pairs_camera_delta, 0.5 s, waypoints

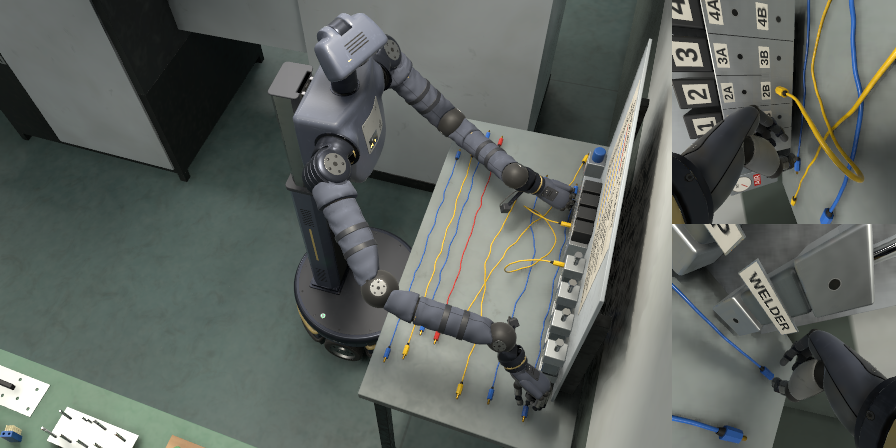R 485 453 1629, -5 84 54, 93 25 -29, 11, tips 15 28 124, 15 65 125, 6 43 74, -10 40 66, -21 39 60. L 692 -73 1963, 59 -4 80, -67 -57 47, 11, tips 15 -29 124, 15 -66 126, 6 -43 74, -10 -40 66, -21 -39 60. Base. Camera 1689, -11 -56 -82

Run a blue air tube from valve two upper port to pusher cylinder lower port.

R: position x=+1 y=+6 z=+9 rotation rx=-0.2 ry=+0.0 rz=-0.1 grip=+1 thumb thumb_x=+0 thumb_y=+0 thumb_z=+0 index index_x=+0 index_y=+0 index_z=+0 middle middle_x=+0 middle_y=+0 middle_z=+0 ring ring_x=+0 ring_y=+0 ring_z=+0 little little_x=+0 little_y=+0 little_z=+0 | L: position x=+0 y=+0 z=+0 rotation rx=+0.0 ry=+0.2 rz=+0.1 grip=+1 thumb thumb_x=+0 thumb_y=+0 thumb_z=+0 index index_x=+0 index_y=+0 index_z=-1 middle middle_x=+0 middle_y=+0 middle_z=+0 ring ring_x=+0 ring_y=+0 ring_z=+0 little little_x=+0 little_y=+0 little_z=+0 | base forward=+0 left=+0 turn_left=+0.0
